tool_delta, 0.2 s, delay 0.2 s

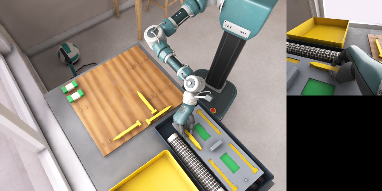R 175 937 339, 31 80 -52, -83 -4 -56, 2, tips 15 35 124, 16 59 125, 7 45 63, -10 42 56, -22 41 51. Base. Camera 1005, -2 87 50, 100 3 0

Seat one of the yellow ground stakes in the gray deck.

R497500503500500500498t501509497i501491497m500500500r500500500l501499501 B500500500
